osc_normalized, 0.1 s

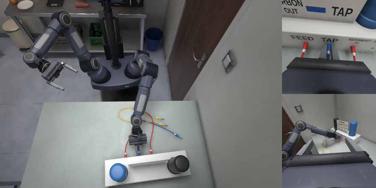R 345 -266 389, 57 80 -18, 80 -59 -8, 110. L 746 55 52, 81 -6 -58, -7 -100 0, 13. Base. Camera 880 0 1130, -45 12 -88, 19 98 4

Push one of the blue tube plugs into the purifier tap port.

[0.000, 0.000, 0.000, 0.000, 0.000, 0.000, -1.00, 0.000, -0.001, 0.003, 0.000, 0.000, 0.000, 0.43, 0.000, 0.000, 0.000]
